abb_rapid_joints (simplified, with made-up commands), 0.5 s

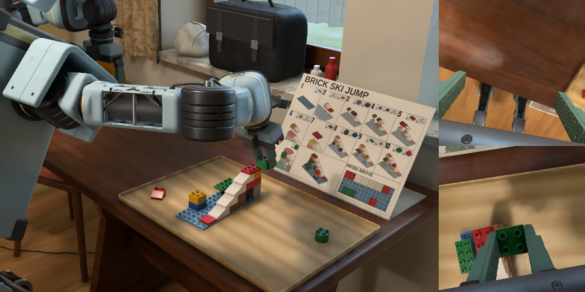R joints -14 98 34 111 80 -60 34, 495 -482 129, 37 -3 -93, -7 -100 0, 31. L joints 130 19 -84 106 102 -96 87, 431 31 245, 0 0 -100, 0 -100 0, 110. Torso joints 375. Base. Camera -591 -1144 711, 74 55 -39, 60 -80 2
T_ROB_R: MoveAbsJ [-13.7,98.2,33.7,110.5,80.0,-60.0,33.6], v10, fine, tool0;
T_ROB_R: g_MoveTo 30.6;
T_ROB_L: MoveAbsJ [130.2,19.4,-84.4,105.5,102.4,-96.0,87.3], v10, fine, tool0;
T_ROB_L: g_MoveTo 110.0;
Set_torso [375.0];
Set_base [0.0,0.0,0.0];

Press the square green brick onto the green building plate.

T_ROB_R: MoveAbsJ [-20.9,108.9,33.0,124.1,69.4,-55.2,60.4], v300, fine, tool0;
T_ROB_R: g_MoveTo 0.0;
T_ROB_L: MoveAbsJ [130.2,19.3,-84.4,105.5,102.4,-96.1,87.3], v10, fine, tool0;
